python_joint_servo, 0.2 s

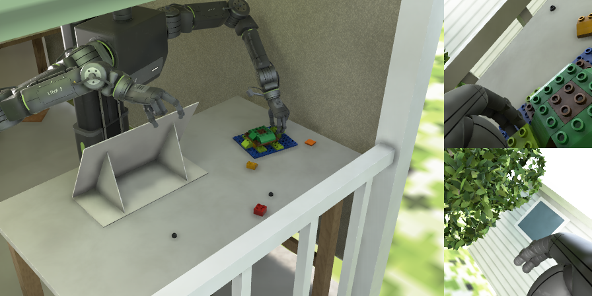R joints 126 98 -103 128 79 -48 23, 467 -342 414, 48 13 -87, 84 22 50, 69, tips 13 -1 104, 20 80 105, 5 80 105, -8 34 55, -18 33 50. L joints 85 72 -123 103 64 -16 19, 471 318 44, 1 -1 -100, -87 49 -2, 26, tips 12 -20 104, 20 -58 105, 5 -58 105, -8 -35 47, -18 -35 43. Torso joints 762. Base. Camera 1177 -1262 1077, -43 72 -55, 86 51 0
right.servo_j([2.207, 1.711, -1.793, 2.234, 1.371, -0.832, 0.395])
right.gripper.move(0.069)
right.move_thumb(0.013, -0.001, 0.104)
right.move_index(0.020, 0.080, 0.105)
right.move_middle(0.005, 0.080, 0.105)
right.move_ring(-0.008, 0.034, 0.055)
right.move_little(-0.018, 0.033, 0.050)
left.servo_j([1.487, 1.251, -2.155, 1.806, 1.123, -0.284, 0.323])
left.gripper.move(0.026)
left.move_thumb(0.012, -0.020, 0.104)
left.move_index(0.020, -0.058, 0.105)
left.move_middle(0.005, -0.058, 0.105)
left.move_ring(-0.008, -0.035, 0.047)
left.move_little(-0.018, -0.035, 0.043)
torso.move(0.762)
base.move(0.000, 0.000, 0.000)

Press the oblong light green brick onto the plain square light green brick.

right.servo_j([2.209, 1.711, -1.791, 2.234, 1.374, -0.835, 0.394])
right.move_middle(0.005, 0.081, 0.106)
left.servo_j([1.494, 1.256, -2.154, 1.815, 1.129, -0.294, 0.318])
left.move_thumb(0.012, -0.019, 0.104)
left.move_index(0.020, -0.059, 0.105)
left.move_middle(0.005, -0.059, 0.105)
left.move_ring(-0.008, -0.035, 0.048)
